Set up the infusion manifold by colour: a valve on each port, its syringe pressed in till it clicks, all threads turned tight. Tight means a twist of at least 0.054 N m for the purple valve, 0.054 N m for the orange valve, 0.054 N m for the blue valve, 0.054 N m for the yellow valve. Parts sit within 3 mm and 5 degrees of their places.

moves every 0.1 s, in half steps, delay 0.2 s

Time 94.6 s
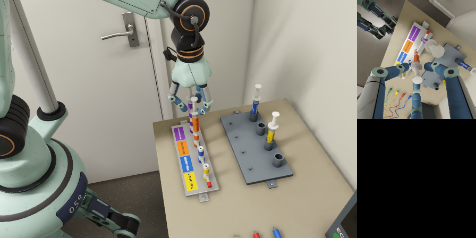C544 R502616383501600501599499516036t500474646i523513647m478513646e425516362

R555484534
R573508545498500501500
R579526551
R581534551
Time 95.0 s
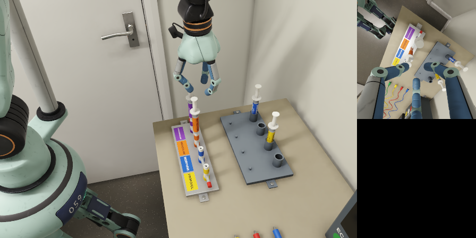C544 R509605387501600501599499516036t500474646i523513647m478513647e428517364

R584536550
R585536544
R587532538
R583528531
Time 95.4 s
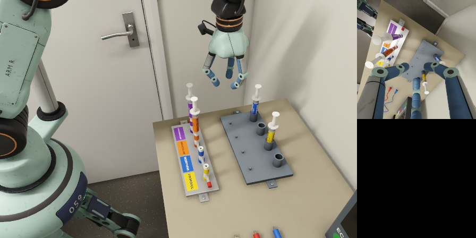C544 R527611399500600499599500516036t500474646i523513647m478513647e446529372

R575524523
R553516512
R529508506
R514502502
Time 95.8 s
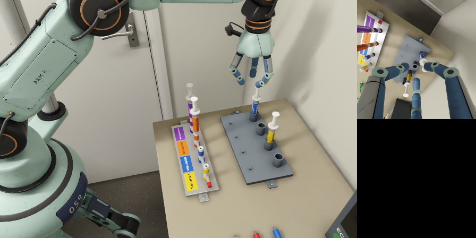C544 R545618405500600499599500516036t500474646i523513647m478513647e462547379

R506500502
hold
R502500501
hold
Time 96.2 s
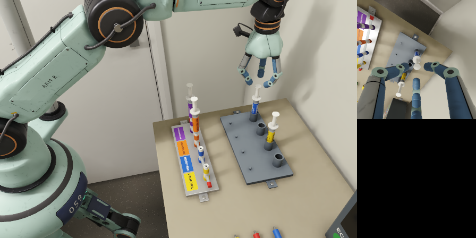C544 R549619406500600500599500516036t500474646i523513647m478513647e466552381

hold
hold
R500522500
R500546500
R500564500
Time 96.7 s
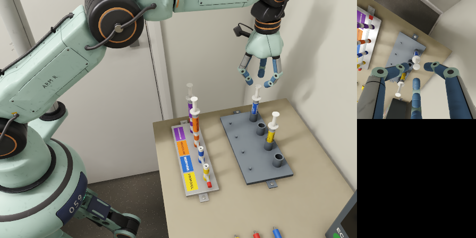C544 R549619406501600500599499516036t500474646i523513647m478513647e466552381

R500572500t500504500i495497500m504498500
R500568500
R500554500t500504500i495497500m504498500
R500536500t500504500i495497500m504498500
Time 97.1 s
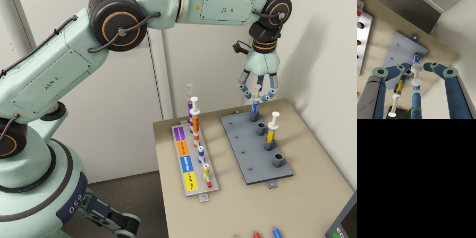C544 R549634406501600500599500516032t500476646i521512647m479512647e467554381

R500520500t500504500i495497500m504498500
R500510500t500504500i495497499m504497500
Rt500504500i495497499m504497500
Rt500504500i495497500m504497500
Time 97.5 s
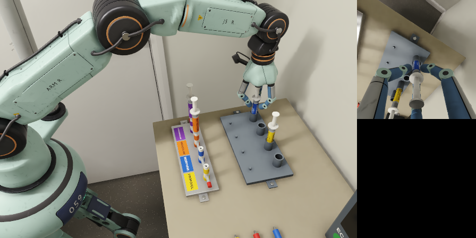C544 R549641406501600500599499516021t500481646i515509647m484509647e468557381

Rt500504500m505498500
R500498500t500499500i501500500m503499500
R500480500t500507496i490494494m510494494
R498458499t500515492i480488486m519489487
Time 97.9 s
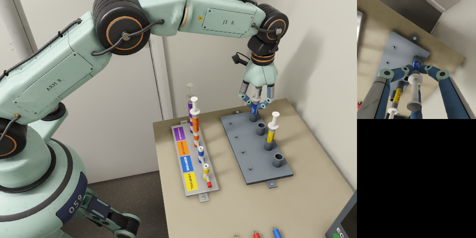C544 R549641406501600500599499516014t500484647i512507648m487507647e468557381

R497436497t500516492m519489487
R492424492t500514493i481490488m517490489
R484432477t500514493
R473446462i482490488
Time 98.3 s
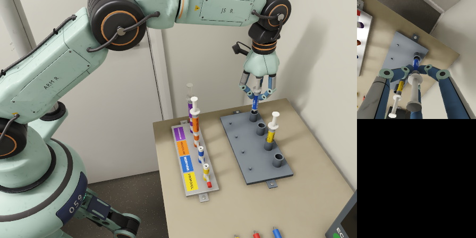C544 R549630406501600500599499516011t500485646i511506646m489506646e467554380

R460464443
R451478430
R445490422t500515492i481489487m518490488
R441498420t500517491i478488485m520488486
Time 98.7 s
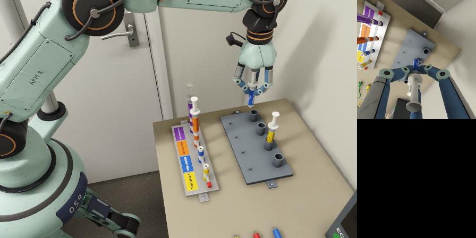C544 R543620398501600500599499516011t500485646i511506646m489506646e460542375

R436502424t500519490i476487483m523487484
R432502429t500520489i475486481m524486482
R423502439
R418502450
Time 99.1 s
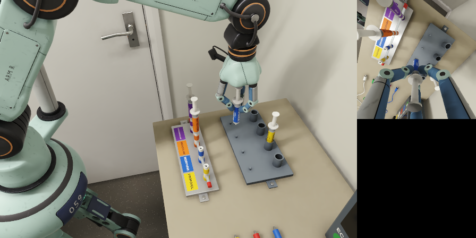C544 R528619379501600500599499516010t500485646i510506646m489506646e448529366

R423504464
R432504475
R454502487
R472500494t500517491i478487484m521488485
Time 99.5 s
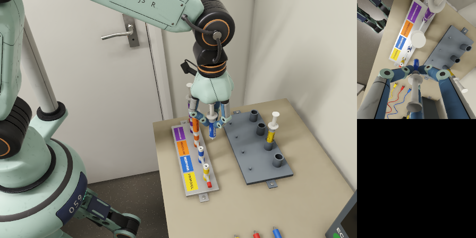C544 R513620370501600500599499516010t500485646i510506646m489506646e434520360

R486502498t500515492i481488486m519489487
R494500498499500502500t500513493i482489488m517490489
R498500499
hold
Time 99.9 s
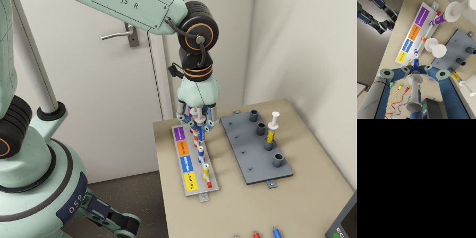C544 R505620368501600500599499516010t500485646i511506646m489506646e428517359

hold
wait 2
R499506502498500501500
R501514504
R501522504498500501500
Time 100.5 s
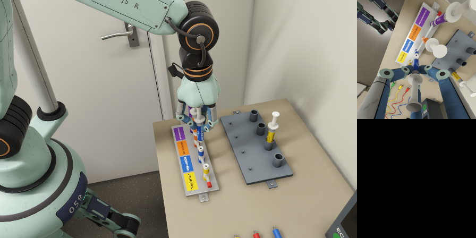C544 R505620368500600500599500516011t500485646i511506646m489506646e428517359

R499524504
R499520504
R499516502
R500514500
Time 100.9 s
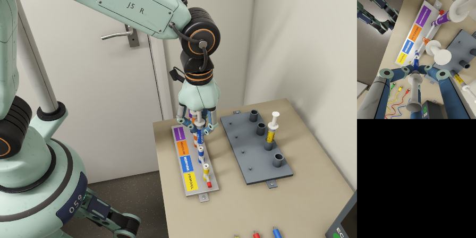C544 R505624369499600498599501516011t500485646i511506646m489506646e431518360

R500514500
R500516500
R500518500
R500518500
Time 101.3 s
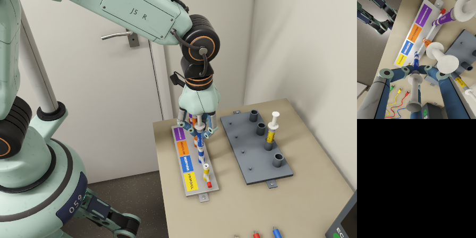C544 R505627369499600498599501516011t500485646i511506646m489506646e432519360

R500524500t500516492i480488486m519488487
R500530500t500518491i478487485m522488485
R500534500t500519489i476486482m524487482
R500536500t500519490m524487483
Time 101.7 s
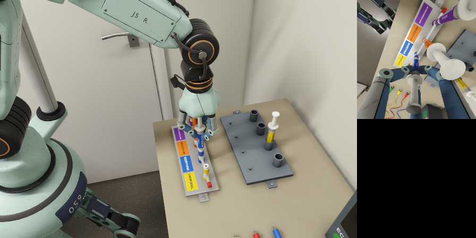C544 R505629369500600498599500516010t500485645i510506645m489506645e433519360

R500538500i476486483
hold
hold
R500528500
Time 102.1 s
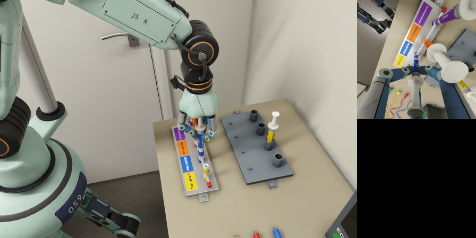C544 R505630369500600498599500516010t500486644i510506644m489506644e434520360

R500520500
R500510500
R500500500
R500496500
R500492500
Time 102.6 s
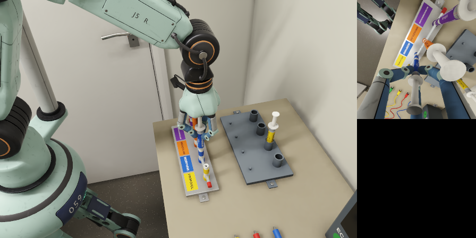C544 R505629369499600498599501516010t500486645i510506645m489506645e433519360

Rt500514493i482489488m518490489
Rt500515492i480488487m520489487
Rt500517490i477487484m522487484
Rt500520489i475486482m525486482
Rt500515492i481489487m519489487
R501496498t500505498i493496497m507496497
R501498498t500499500i501501500m499501500
R500498500t500497500i503502500m497502500
